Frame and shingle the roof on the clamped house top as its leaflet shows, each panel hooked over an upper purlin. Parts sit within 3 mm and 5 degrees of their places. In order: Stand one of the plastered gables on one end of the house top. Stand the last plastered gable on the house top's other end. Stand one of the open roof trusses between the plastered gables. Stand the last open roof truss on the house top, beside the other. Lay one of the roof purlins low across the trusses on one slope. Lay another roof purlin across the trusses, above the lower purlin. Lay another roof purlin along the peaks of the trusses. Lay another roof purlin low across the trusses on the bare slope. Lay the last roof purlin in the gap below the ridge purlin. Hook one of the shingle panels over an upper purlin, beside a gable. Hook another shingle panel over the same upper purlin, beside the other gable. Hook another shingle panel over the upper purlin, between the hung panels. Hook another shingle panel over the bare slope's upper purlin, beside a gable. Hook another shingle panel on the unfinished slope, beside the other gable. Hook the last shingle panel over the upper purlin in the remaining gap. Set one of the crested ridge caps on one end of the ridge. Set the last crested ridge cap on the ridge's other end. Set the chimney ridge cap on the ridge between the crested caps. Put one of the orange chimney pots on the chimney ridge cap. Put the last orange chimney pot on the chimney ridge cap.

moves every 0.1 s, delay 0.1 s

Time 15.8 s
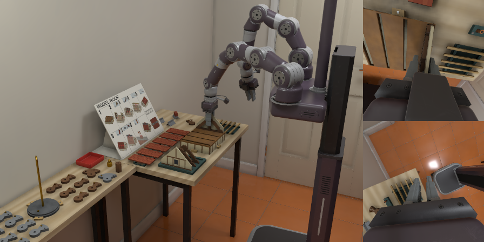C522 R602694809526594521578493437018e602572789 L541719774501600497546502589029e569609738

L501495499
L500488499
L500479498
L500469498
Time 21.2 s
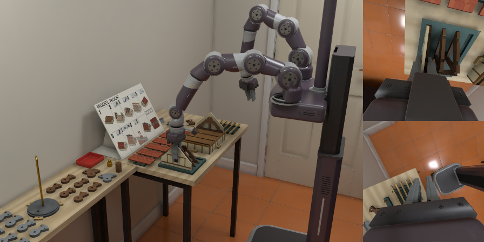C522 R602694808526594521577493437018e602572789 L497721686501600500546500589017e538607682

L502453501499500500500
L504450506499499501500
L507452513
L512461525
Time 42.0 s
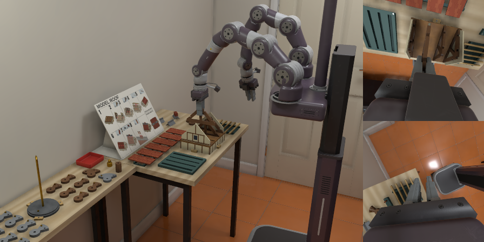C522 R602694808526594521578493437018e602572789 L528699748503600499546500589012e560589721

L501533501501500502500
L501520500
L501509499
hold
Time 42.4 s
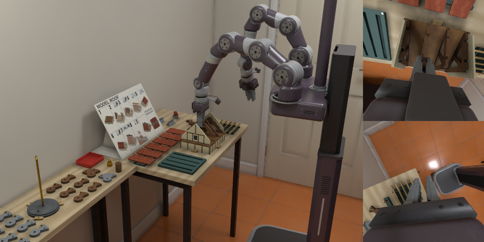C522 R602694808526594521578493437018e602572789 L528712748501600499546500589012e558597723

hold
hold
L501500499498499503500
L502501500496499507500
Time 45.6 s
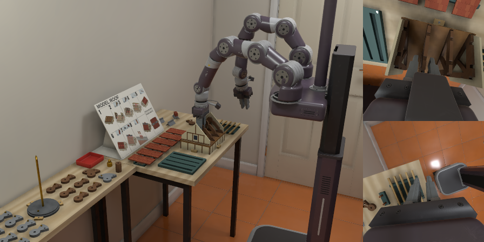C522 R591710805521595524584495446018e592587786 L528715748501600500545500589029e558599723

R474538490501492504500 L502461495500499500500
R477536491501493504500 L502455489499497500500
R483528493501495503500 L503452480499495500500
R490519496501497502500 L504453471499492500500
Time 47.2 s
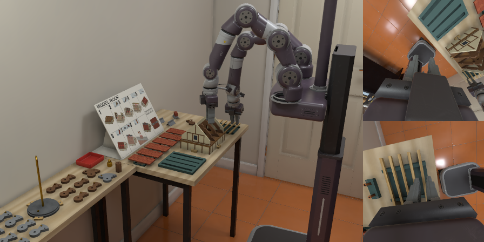C522 R580728801514595528589500455018e586605781 L536678680504600501480499598029e568559677

L507498454498487499500
L506498466498490500500
L504498482
L502498493499498500500
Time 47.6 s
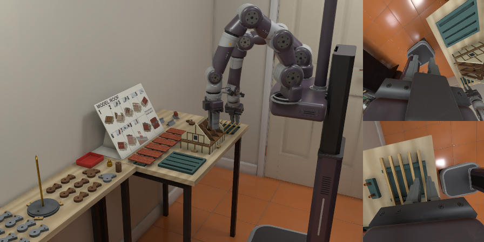C522 R580727801514595528589500455018e586605781 L538678665504600501466500594029e569559669

hold
hold
R500510499
R499520498500500501500
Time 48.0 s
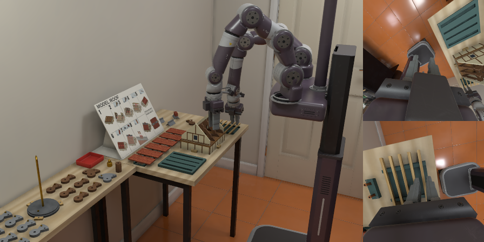C522 R580729801514595528589500455018e585606781 L538677665504600501465501594029e569559669

R499519498
R500512499
R501508500
R501506500
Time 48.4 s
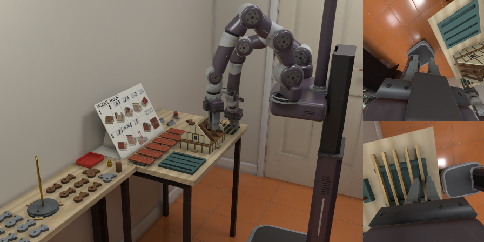C522 R579735800514595528589500455018e585612781 L538678665504600501465501594029e569559669

hold
hold
hold
R501500500500500500482
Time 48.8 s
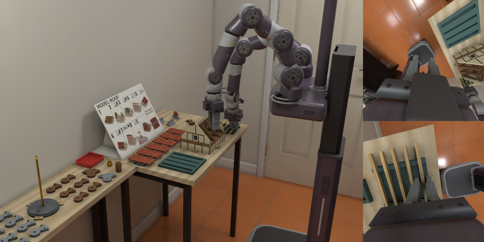C522 R579736800514595528589500455018e585613781 L538678665504600501465501594029e569559669

hold
R501499500
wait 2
R501497500
R500490498
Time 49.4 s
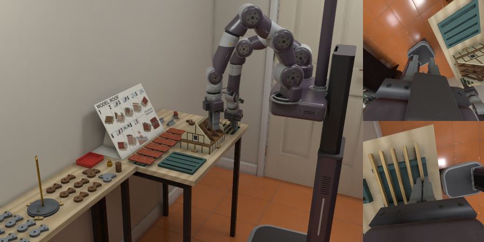C522 R579736800514595528589500455007e585613781 L538678665504600501465501594029e569559669

R500480493500499501500
R498472483501497501500
R495467473502496502500
R491467465504496504500
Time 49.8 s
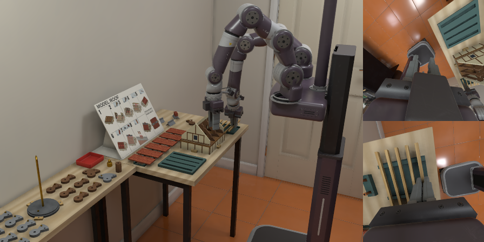C522 R578727795511595529590502457007e586603774 L538677665504600501465501594029e569559669

R487469461505497506500
R483474459505498508500
R479479458505499510500
R477485457505501512500
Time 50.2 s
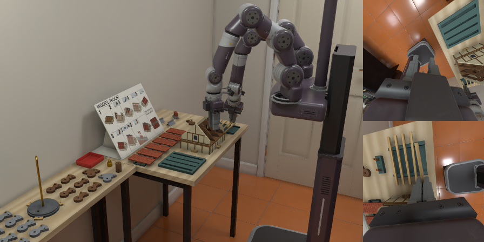C522 R572715779500593537591515462007e590594757 L538678665504600501465501594029e569559669

R477490455505502513500
R476494454505502514500
R476498454505502514500
R477503455505502514500
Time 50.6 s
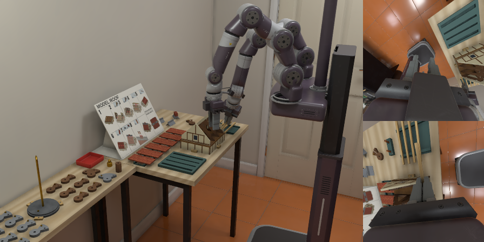C522 R561712761484588545586535462007e594597741 L538678665504600501465501594029e569559669

R478507458505502514500
R481508465503502513500
R485508476502501509500
R491506487501500505500
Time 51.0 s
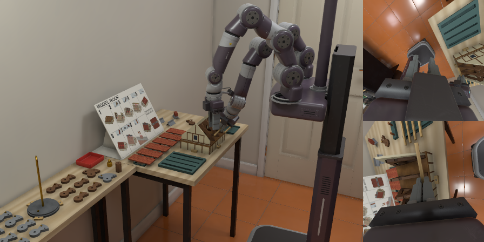C522 R553715744471581551576552462007e595606729 L538678665504600501465501594029e569559669

R497503495500500503500
hold
R501499501
hold
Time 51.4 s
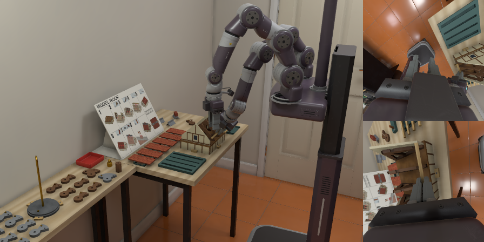C522 R551716742468580551574555462007e596608728 L538678665504600501465501594029e569559669

hold
hold
R501499501
R501499502
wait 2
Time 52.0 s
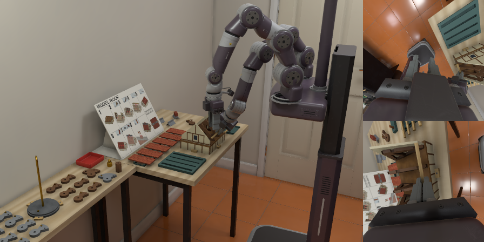C522 R551716743468580551575555462007e596608729 L538678665504600501465501594029e569559669

hold
R500500501
R500502503499499500500
R499503504498498501500
R499502504497497501500
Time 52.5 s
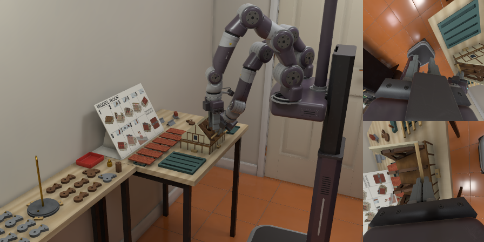C522 R550717743467580550575554462007e595608730 L538678665504600501465501594029e569559669

R499502504497497501500
R499503504498498501500
R498503504
R498503503
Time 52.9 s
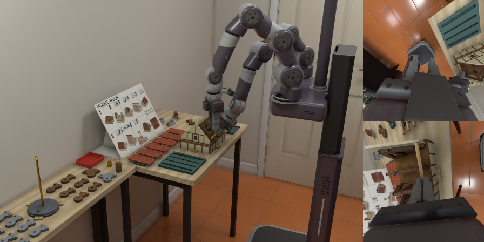C522 R549718745465581547575554463007e595609732 L538678665504600501465501594029e569559669

R500502503
R501501504
R501502505
R500503504501501499500
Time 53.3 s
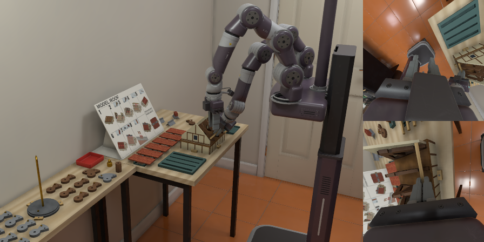C522 R549719746465581547575554463007e595610733 L538678665504600501465501594029e569559669

R499503502502502499500
R497503501502503499500
R497503501502503499500
R497503502
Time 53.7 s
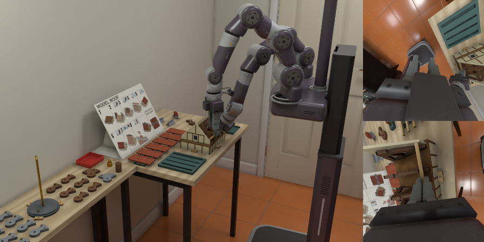C522 R547721747468580550575554462007e593613732 L538678665504600501465501594029e569559669

R498502502
R498499502
R498497502
R498498501502500504500
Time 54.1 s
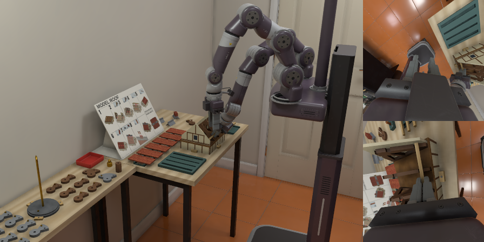C522 R546722747469580551575554462007e592613732 L538678665504600501465501594029e569559669

R499500501504500508500
R500501501505500510500
R501501501505500509500
R501501501504500507500
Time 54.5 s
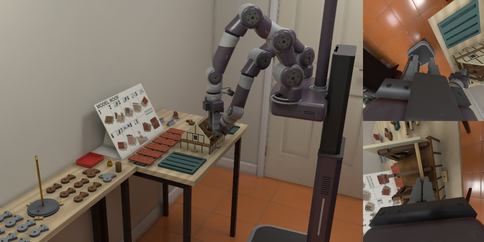C522 R545722748460573555568564465007e595618730 L538678665504600501465501594029e569559669

R501501501502500504500
R501500500
hold
R502500501500500500500
hold
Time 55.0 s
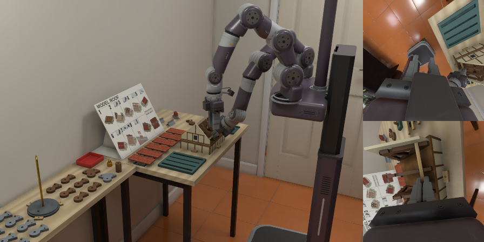C522 R545722748457570557566568466007e595619730 L538678665504600501465501594029e569559669

hold
R501500500500500500511
hold
R501499501
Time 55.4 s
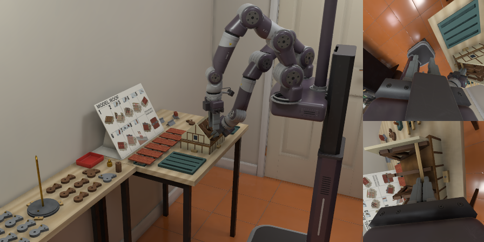C522 R545723748457570557565568467018e595619730 L538678665504600501465501594029e569559669

hold
hold
R502498500
R505495499
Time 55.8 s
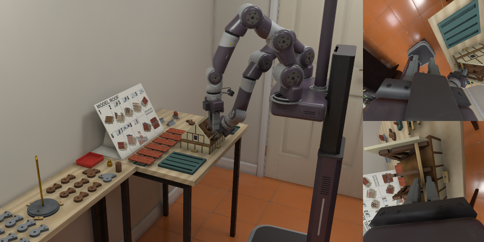C522 R545722748457570557566568467018e596619730 L538678665504600501465501594029e569559669

R512489501499501497500
R520482506498501494500
R526480516496502489500
R529482526495503485500
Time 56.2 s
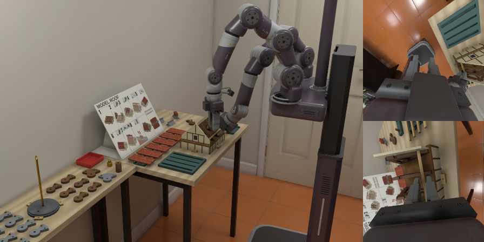C522 R552716750463575555571561464018e597609732 L538678665504600501465501594029e569559669

R529486534495503483500
R528490539494503482500
R525495542493503482500
R523499545492502483500
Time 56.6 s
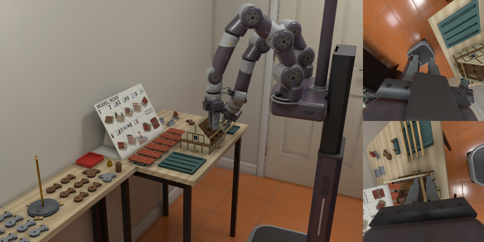C522 R562712763482585550580542458018e595599740 L538678665504600501465501594029e569559669

R520505548492501484500
R518510550492500485500
R514516550492500487500
R511521549492499489500
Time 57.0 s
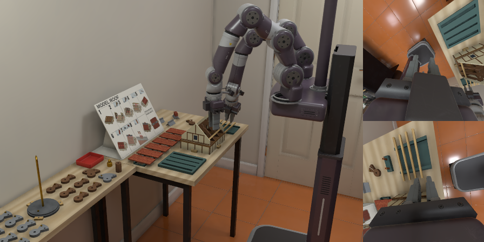C522 R570716785505593538587515453018e588597763 L538678665504600501465501594029e569559669

R509524545493499492500
R508525540494499494500
R506523530495499496500
R504517519497499498500
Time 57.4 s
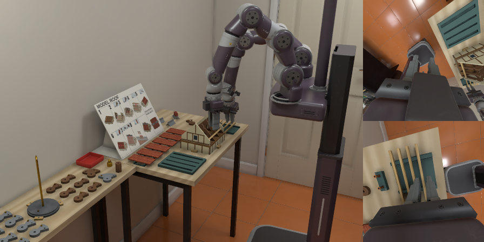C522 R573727801514595528589501454018e584605780 L538677665504600501465501594029e569559669

R502509509499499500500
R501503503
hold
hold
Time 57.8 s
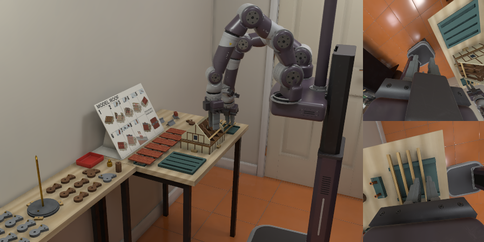C522 R573729804514595527589500454018e584608783 L538677665504600501465501594029e569559669

R500506500
R500513500
R501514500
R500510500
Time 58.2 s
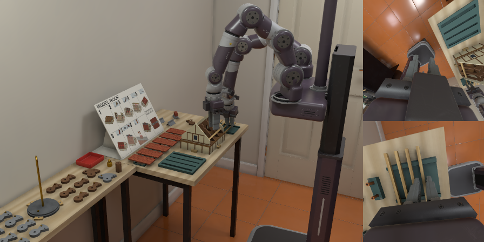C522 R573734804514595527589500454018e583612783 L538678665504600501465501594029e569559669

R501507499
R501506500
R501503500
hold
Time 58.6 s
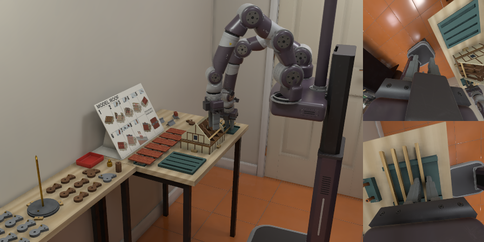C522 R573736803514595528589500454018e583615783 L538677665504600501465501594029e569559669

hold
hold
R501499500500499500482
hold
hold
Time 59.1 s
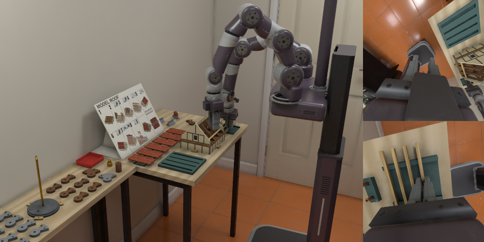C522 R573736803514595528589500455007e583614783 L538678665504600501465501594029e569559669

hold
R501498500
R501496500
R501487497500500501500
R500474492500499501500
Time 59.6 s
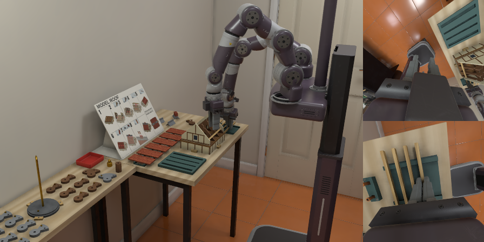C522 R573734803513595528589501455007e583612782 L538678665504600501465501594029e569559669

R498462485500497502500
R496455478499495503500
R493454472499495504500
R489457467500496506500
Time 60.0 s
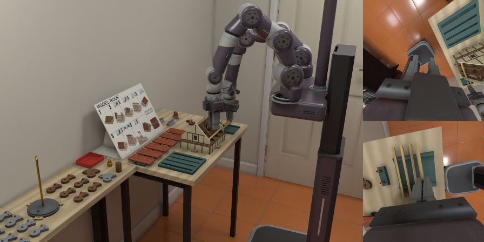C522 R570717795507596528592505461007e587595775 L538678665504600501465501594029e569559669

R484464463502497507500
R478471459504499509500
R474479455506501510500
R473487453507502512500
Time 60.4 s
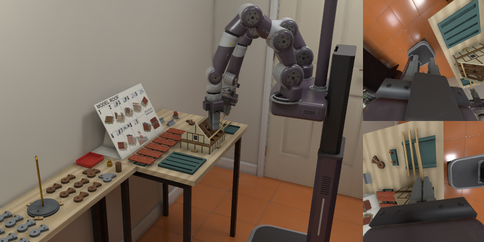C522 R562704778495594534591519463007e591586760 L538677665504600501465501594029e569559669

R473492451507503513500
R473497451507503514500e502513458
R472501453507504515500
R470505458507504515500
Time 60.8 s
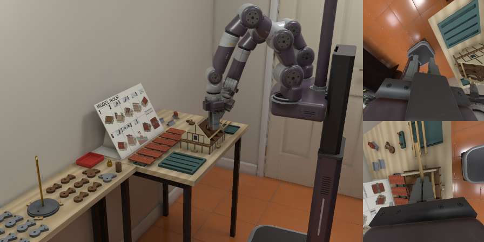C522 R550703758479587545583540462007e592591742 L538678665504600501465501594029e569559669

R473507466505503513500
R479508477504501510500
R487507489502500506500
hold
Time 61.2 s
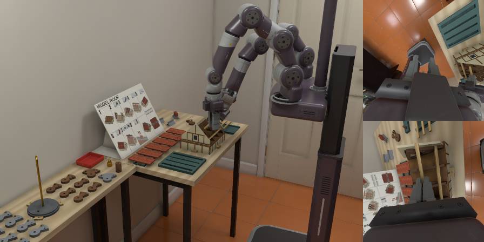C522 R541706747469580551575554462007e591601734 L538678665504600501465501594029e569559669

R500500500
R502499501500500501500
hold
R501499500
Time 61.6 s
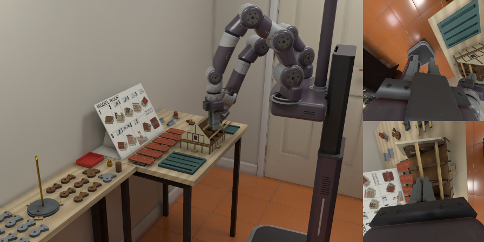C522 R540706747468580551575555462007e592601734 L538678665504600501465501594029e569559669

R500499501499499500500
R500501504498498501500
R500502506498498501500
R501502506498498502500
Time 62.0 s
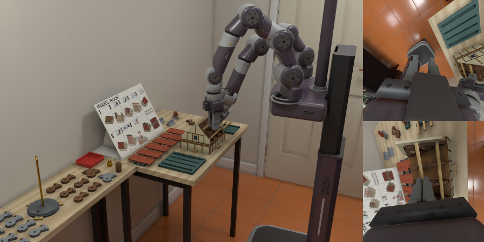C522 R540707748466580549575554463007e592601735 L538678665504600501465501594029e569559669

R501502505498498501500
R499502503
R498503503
R499502504
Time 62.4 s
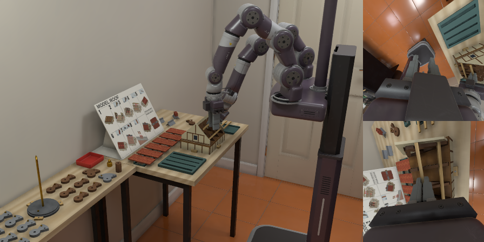C522 R539708750465581547576554463007e591602737 L538678665504600501465501594029e569559669

R501501504
R501501504500501500500
R500502503501502500500
R498503502502503499500
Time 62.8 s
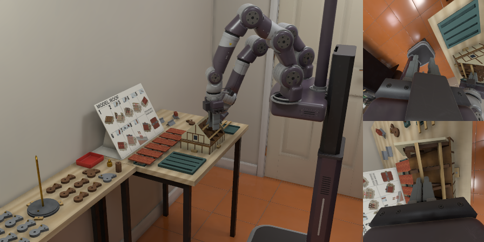C522 R539709751466581548575554462007e591603737 L538677665504600501465501594029e569559669

R497503501502502499500
R497503501502502499500
R497502501
R498502502
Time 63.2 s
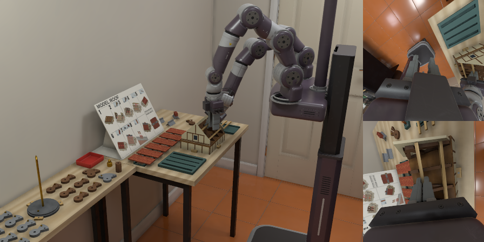C522 R537711752469580551575554462007e589606736 L538678665504600501465501594029e569559669

R498500502
R498498502500500501500
R499498502502500505500
R500499501504500509500
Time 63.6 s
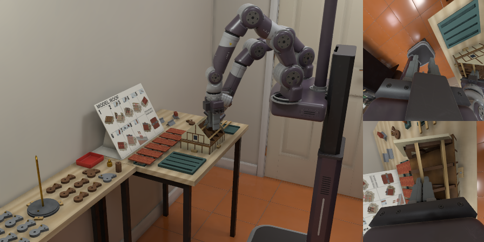C522 R536711752467579552573556462007e589606736 L538678665504600501465501594029e569559669

R501501500505500510500
R501501501505500509500
R501501501504500506500
R501501501502500503500
